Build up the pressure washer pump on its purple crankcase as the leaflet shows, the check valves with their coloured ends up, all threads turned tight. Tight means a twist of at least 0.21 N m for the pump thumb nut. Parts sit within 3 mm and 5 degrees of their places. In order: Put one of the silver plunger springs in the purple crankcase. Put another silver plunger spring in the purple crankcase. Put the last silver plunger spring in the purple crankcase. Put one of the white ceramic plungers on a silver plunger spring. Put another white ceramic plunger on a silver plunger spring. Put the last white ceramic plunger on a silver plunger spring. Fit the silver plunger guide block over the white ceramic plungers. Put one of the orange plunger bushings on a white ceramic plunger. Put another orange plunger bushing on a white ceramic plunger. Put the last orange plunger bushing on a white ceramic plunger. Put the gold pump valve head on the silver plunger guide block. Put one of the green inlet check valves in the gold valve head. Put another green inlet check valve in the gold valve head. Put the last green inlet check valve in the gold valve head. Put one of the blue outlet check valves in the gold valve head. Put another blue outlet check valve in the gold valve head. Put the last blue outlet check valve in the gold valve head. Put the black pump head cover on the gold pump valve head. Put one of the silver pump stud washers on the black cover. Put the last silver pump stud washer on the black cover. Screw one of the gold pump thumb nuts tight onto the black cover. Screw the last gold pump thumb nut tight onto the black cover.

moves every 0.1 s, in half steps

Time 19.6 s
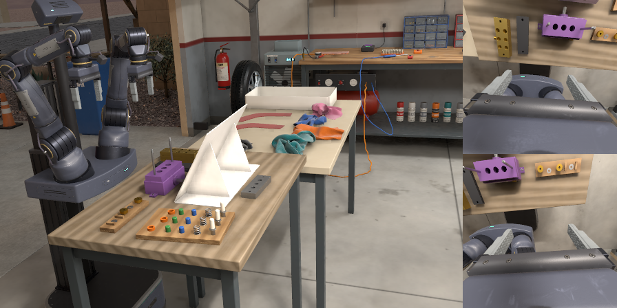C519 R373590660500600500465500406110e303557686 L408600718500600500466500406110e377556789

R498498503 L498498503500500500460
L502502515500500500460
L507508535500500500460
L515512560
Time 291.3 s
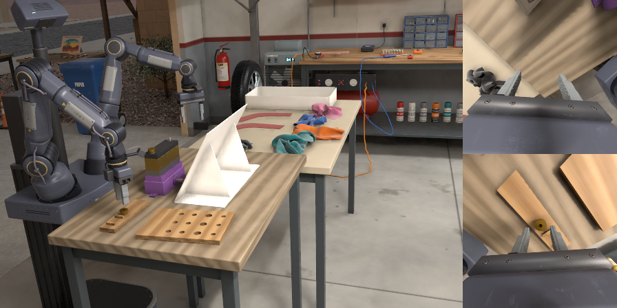C519 R399667622499600500563500422040e341558635 L449639767500600500410500457074e375557777

R496512495500480500500
R497506498500490500500
hold
hold
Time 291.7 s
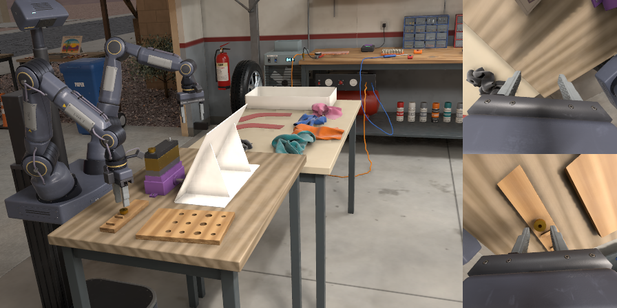C519 R399669622500600500568500426040e342558635 L449639767500600500410500457074e375557777

R498514499
R498528499
R498532499
R498528499
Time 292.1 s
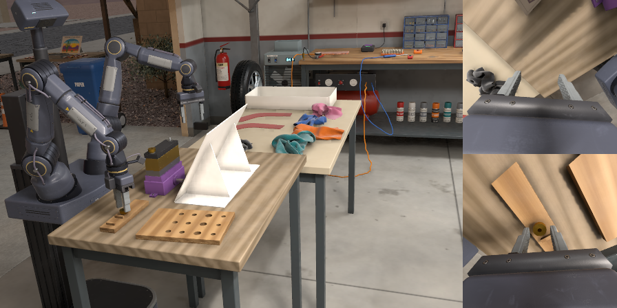C519 R399674622499600500568500426040e345560634 L449639767500600500410500457074e375557777

R497522501
R497514501
hold
hold
R497500498500500500460
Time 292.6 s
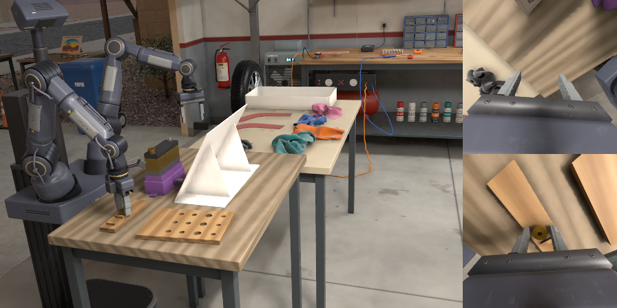C519 R399677622500600500568500426040e348561634 L449639767500600500410500457074e375557777

hold
R498500499
hold
hold
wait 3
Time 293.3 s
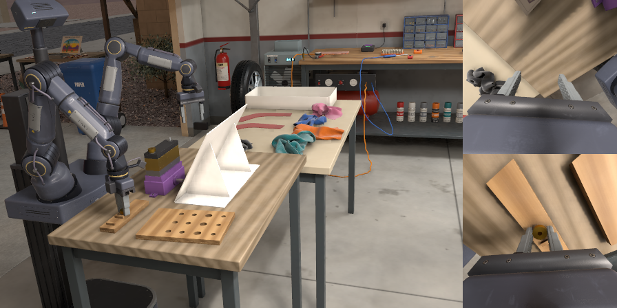C519 R399677622499600500568500426028e348561634 L449639767500600500410500457074e375557777

R497480501
R499460502501496498500
R500438507501486498500
R504424516500474500500
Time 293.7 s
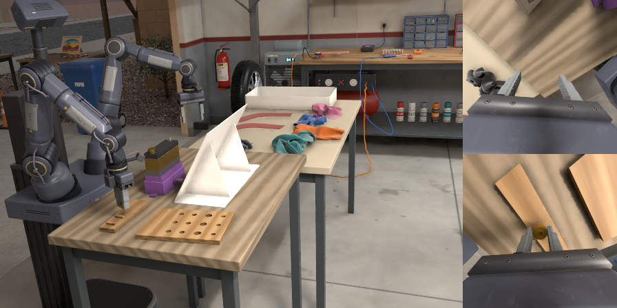C519 R399669623500600500571500429028e342559634 L449639767500600500410500457074e375557777

R511414532500460500500
R517414545500448500500
R520418556500436500500
R524426565500424500500
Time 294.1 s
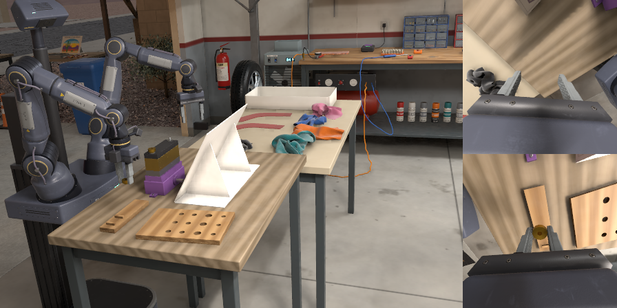C519 R403651632500600500592500461028e333557635 L449639767500600500410500457074e375557777

R528434575500416500500
R532442580500408500500
R533448585500402500500e525500520
R533456585500402500500
